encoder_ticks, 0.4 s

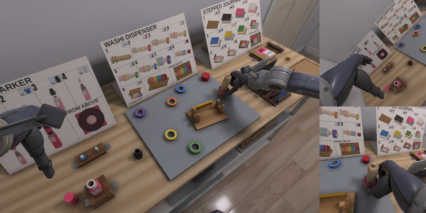R joints 55 72 -98 89 44 -42 82, 608 -196 897, 19 45 -87, 93 -36 2, 25, tips 15 19 124, 15 74 125, 6 45 62, -10 43 56, -22 41 51. L joints 90 89 -46 100 91 -97 10, 393 423 1170, 0 0 -100, -100 0 0, 96, tips 15 12 123, 21 -106 124, 4 -106 125, -13 -107 122, -28 -104 102. Torso joints 573. Base. Camera 148 257 1507, 60 -18 -78, -33 -94 -3
2674,2866,933,3065,2543,1576,2985,25,15,19,124,15,74,125,6,45,62,-10,43,56,-22,41,51,3071,3065,1521,3191,3081,948,2164,96,15,12,123,21,-106,124,4,-106,125,-13,-107,122,-28,-104,102,573,0,0,2048

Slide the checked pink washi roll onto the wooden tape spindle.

2674,2866,933,3064,2543,1576,2984,24,14,19,124,15,74,125,6,45,63,-10,43,56,-21,41,51,3071,3065,1521,3191,3081,948,2164,96,15,12,123,21,-106,124,4,-106,125,-13,-107,122,-28,-104,102,573,0,0,2048
